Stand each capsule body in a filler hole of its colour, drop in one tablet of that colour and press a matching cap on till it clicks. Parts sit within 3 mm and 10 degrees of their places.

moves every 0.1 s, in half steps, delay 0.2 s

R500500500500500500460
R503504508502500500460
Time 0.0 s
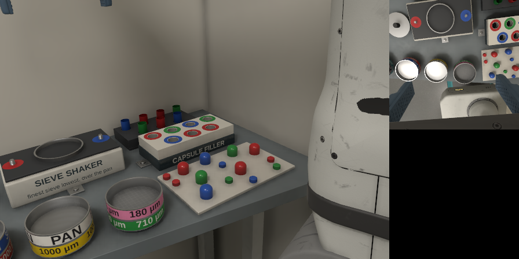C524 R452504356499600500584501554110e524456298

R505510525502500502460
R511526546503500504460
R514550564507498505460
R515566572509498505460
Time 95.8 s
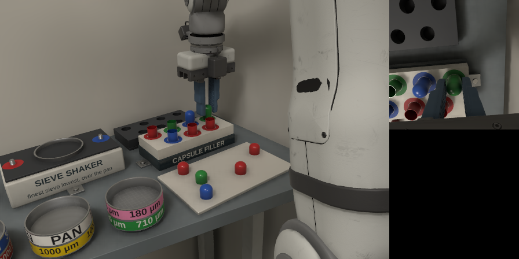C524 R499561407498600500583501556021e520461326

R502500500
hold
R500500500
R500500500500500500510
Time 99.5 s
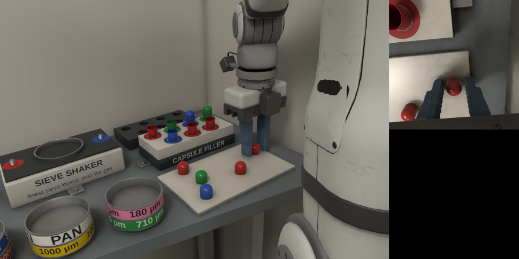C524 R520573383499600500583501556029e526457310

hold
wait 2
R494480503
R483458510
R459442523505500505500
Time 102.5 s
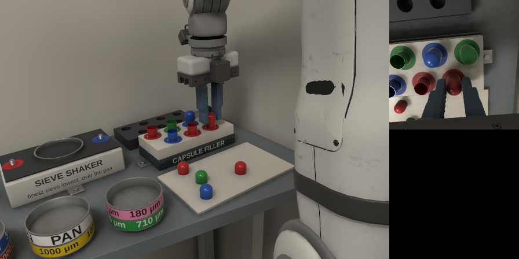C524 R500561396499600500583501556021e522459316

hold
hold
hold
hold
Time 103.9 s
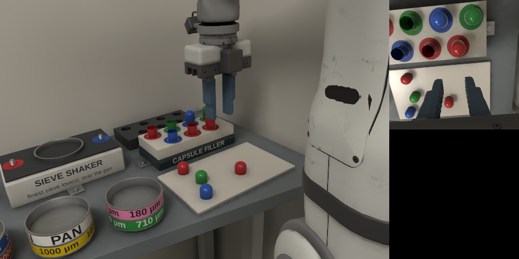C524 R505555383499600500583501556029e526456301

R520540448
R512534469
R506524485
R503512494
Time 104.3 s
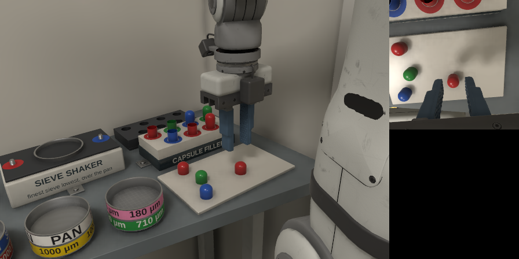C524 R511564367499600500583501556029e528456290

hold
R500500500
hold
R500502502
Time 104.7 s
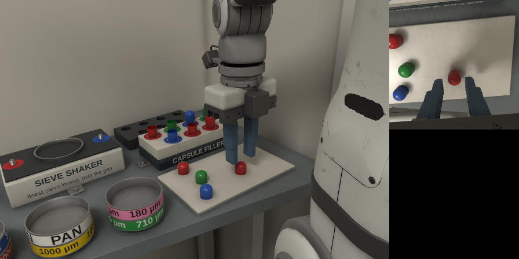C524 R512566366499600500583501556029e528456291

R500510500
R500518500
R500524500
R500524500
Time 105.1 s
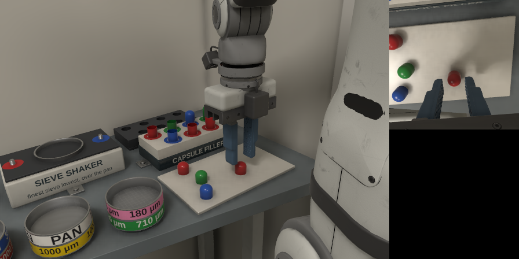C524 R511568366499600499583501556029e528456292

R500518500
R500510500
R500504500
hold
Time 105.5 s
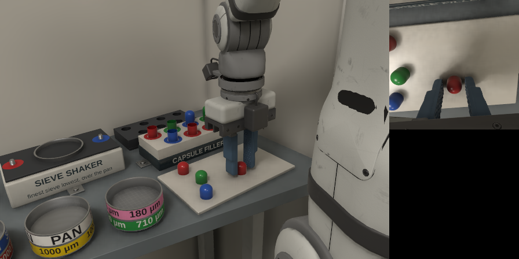C524 R511572366499600499583501556029e527456295

R500500500
R500500500500500500489
hold
hold
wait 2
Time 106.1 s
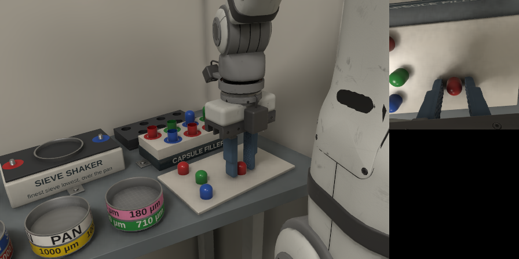C524 R511573366499600499583501556024e527456295

hold
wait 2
R498482504
R491464511
R472450531504500502500
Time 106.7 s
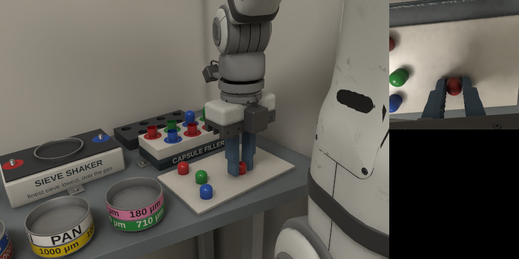C524 R511573366499600499583501556021e527456295

R453446551505500505500
R442448565509500507500
R439454569511500507500
R442466565513500510500
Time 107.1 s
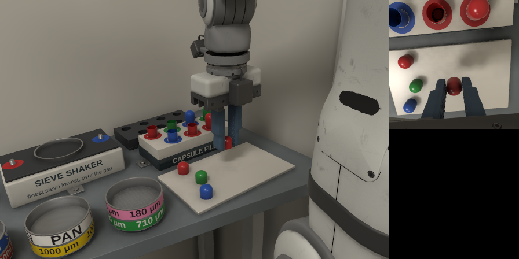C524 R504562374497600502583501556021e527456295

R447480558513500510500
R463496542511500507500
R479506524509500505500
R493506509
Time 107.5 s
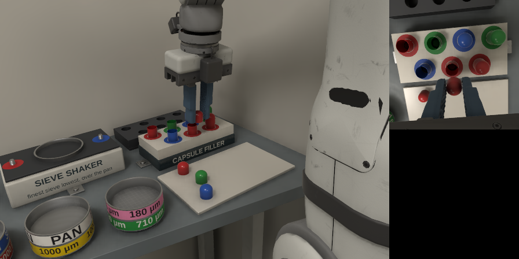C524 R492556388491599512583501556021e525456302

hold
hold
R502506498
R502512496
R500512498
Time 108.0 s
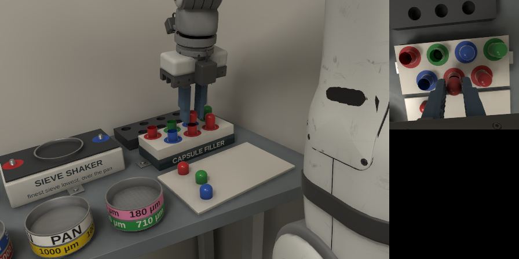C524 R491557389490598514583501556021e524456303

R498510502
R498508504
R498506504498500500500
R500504500493500495500
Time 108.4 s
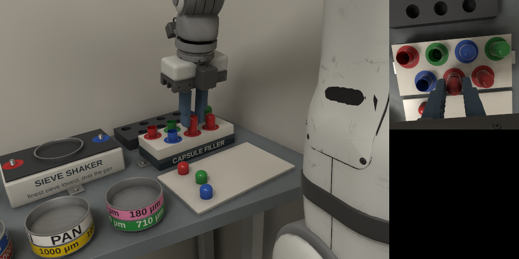C524 R491559389490598514583501556021e524457304

R502506500485500490500
R500506500481500488500
R500506500481500488500
R500502498487500492500
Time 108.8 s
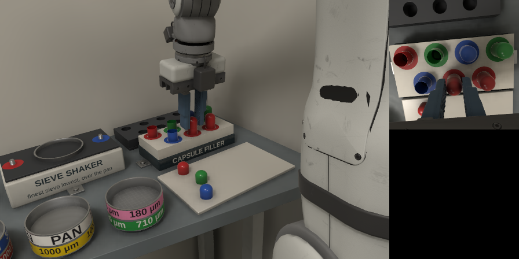C524 R491560389493599509583501556021e523457308

hold
hold
hold
R500500502500500500510
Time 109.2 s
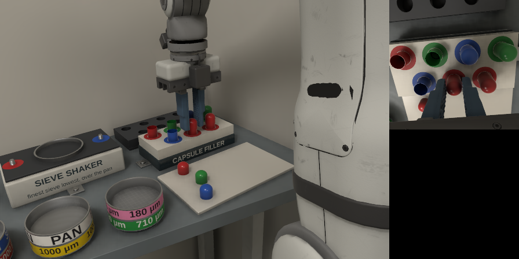C524 R491561389499600499583502556021e520458313

R500500500500500500508
R500500500
hold
hold
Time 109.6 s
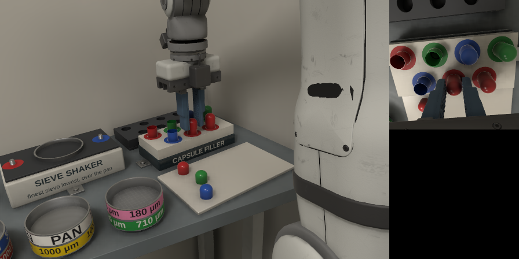C524 R491561389499600499583502556029e520458313

hold
R500478500
R500456496
R504434484
R506430468
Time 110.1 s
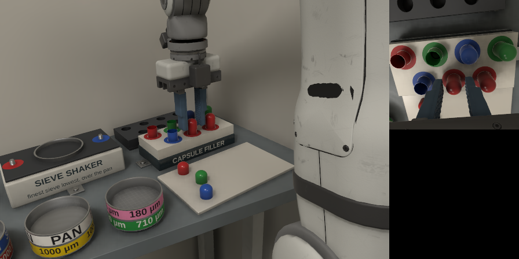C524 R491558389499600499583502556029e521458311

R507446444
R509476423
R511510409500500500500
R514534405
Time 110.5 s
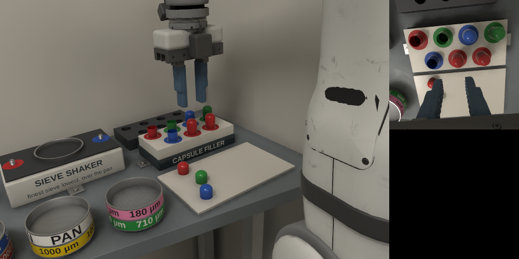C524 R492547383499600499583502556029e525456302

R513552409
R510560415
R509562429
R507558442
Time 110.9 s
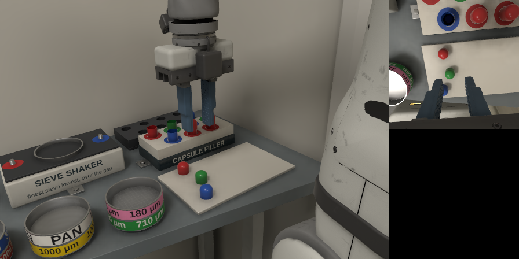C524 R494553363499600500583501556029e531457286

R504546464
R502532480
R501516492500500500500
hold
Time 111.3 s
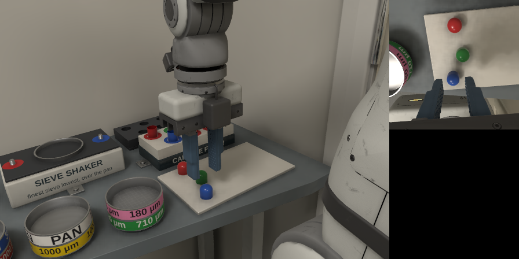C524 R496565350499600499583501556029e535457282

hold
hold
hold
R500510500
R502520500
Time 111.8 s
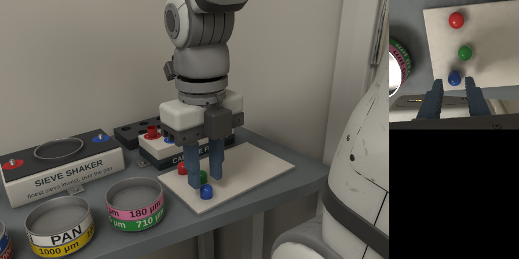C524 R496567350499600500583501556029e535457282

R500526502
R500524500
R500518500
R500510500
